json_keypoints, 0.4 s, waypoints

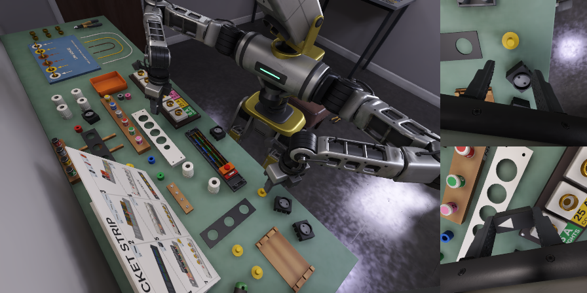R 352 -306 109, 9 -16 -98, -88 -47 0, 51. L 322 217 92, -1 -3 -100, -89 46 -1, 53. Base. Camera 720 251 696, -51 -34 -79, -64 76 9
{"right": {"points": [342.0, -287.2, 226.8, 383.8, -289.5, 108.8, 320.6, -323.0, 108.7]}, "left": {"points": [323.6, 220.8, 211.9, 289.7, 233.7, 91.8, 354.9, 199.9, 92.2]}, "base": [0.0, 0.0, 0.000]}

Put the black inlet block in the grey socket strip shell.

{"right": {"points": [335.4, -190.9, 226.9, 368.5, -170.4, 108.8, 340.1, -229.5, 108.8]}, "left": {"points": [317.7, 265.6, 190.0, 286.6, 284.5, 69.9, 349.4, 246.4, 70.1]}, "base": [0.1, 0.0, 0.001]}
